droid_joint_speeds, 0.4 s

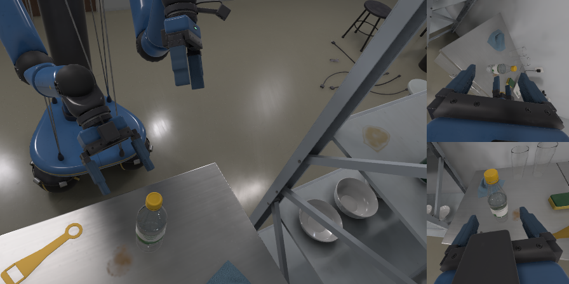R joints -13 41 87 0 -67 0, 796 -53 169, 86 19 -47, 22 -98 0, 94. L joints -9 53 106 0 -108 -125, 705 116 314, 77 -12 -62, 41 -65 64, 94. Torso joints 561. Camera 1136 -165 763, -47 43 -77, 47 86 20

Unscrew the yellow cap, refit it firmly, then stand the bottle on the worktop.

done
